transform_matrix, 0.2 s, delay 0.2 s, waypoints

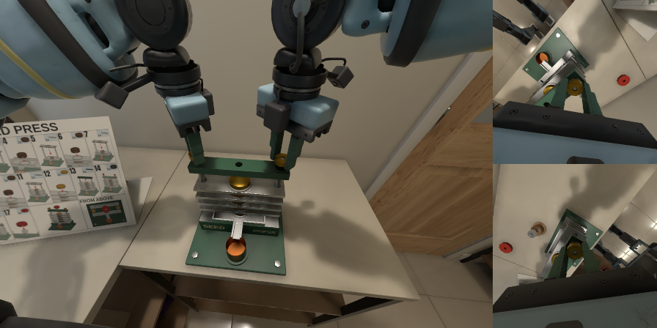R 446 -41 248, 0 0 -100, -72 -69 0, 27. L 447 130 247, 0 0 -100, 83 56 0, 27. Base. Head 5 42. Camera 200 7 450, 74 7 -67, 9 -100 0
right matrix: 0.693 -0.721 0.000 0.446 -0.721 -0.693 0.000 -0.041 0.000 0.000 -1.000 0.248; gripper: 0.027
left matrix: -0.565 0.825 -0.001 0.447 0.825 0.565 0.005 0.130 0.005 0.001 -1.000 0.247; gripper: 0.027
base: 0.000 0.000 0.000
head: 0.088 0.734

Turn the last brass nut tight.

right matrix: 0.707 -0.707 0.000 0.446 -0.707 -0.707 0.000 -0.040 0.000 0.000 -1.000 0.248; gripper: 0.039
left matrix: -0.575 0.818 -0.002 0.448 0.818 0.575 -0.004 0.129 -0.002 -0.004 -1.000 0.248; gripper: 0.038
